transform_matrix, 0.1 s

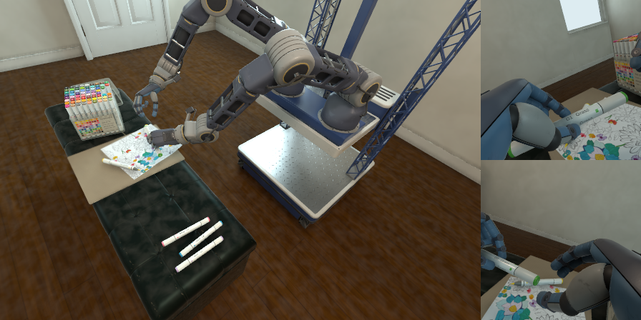R 761 -330 152, 33 59 -73, 93 -11 34, 31, tips 13 18 105, 20 61 106, 5 61 105, -8 34 56. L 802 -217 123, 19 -64 -75, -93 13 -35, 4, tips 13 -28 104, 13 -51 105, 5 -38 53, -9 -36 47. Camera 1004 397 717, -49 -46 -74, -75 65 10
right matrix: -0.122 0.934 0.335 0.761 0.799 -0.108 0.592 -0.330 0.589 0.340 -0.733 0.152; gripper: 0.031; thumb: 0.013 0.018 0.105; index: 0.020 0.061 0.106; middle: 0.005 0.061 0.105; ring: -0.008 0.034 0.056
left matrix: -0.313 -0.930 0.191 0.802 -0.760 0.125 -0.638 -0.217 0.569 -0.345 -0.746 0.123; gripper: 0.004; thumb: 0.013 -0.028 0.104; index: 0.013 -0.051 0.105; middle: 0.005 -0.038 0.053; ring: -0.009 -0.036 0.047

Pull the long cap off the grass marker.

right matrix: -0.058 0.918 0.392 0.773 0.775 -0.206 0.597 -0.316 0.629 0.339 -0.700 0.139
left matrix: -0.371 -0.916 0.153 0.800 -0.740 0.192 -0.644 -0.228 0.561 -0.352 -0.749 0.126; gripper: 0.000; thumb: 0.015 -0.039 0.100; index: 0.015 -0.040 0.101; middle: 0.005 -0.038 0.052
